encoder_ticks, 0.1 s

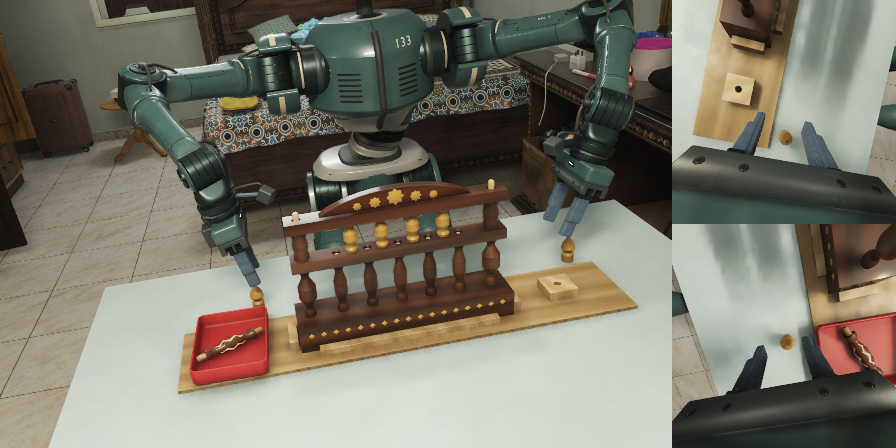R joints 109 58 -124 89 -66 68 -68, 491 -322 77, 0 23 -97, 100 1 1, 49. L joints 109 44 -126 83 -51 60 -68, 530 226 92, 1 -37 -93, -100 0 -1, 52. Torso joints 338. Base. Camera 1441 -247 623, -89 8 -45, 14 98 -11
3294,2703,639,3059,1297,2817,1269,49,3293,2553,616,2988,1466,2735,1272,52,338,0,0,2048

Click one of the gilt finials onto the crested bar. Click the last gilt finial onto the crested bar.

3294,2703,639,3063,1286,2817,1275,49,3298,2574,624,3037,1352,2762,1347,52,336,0,0,2048
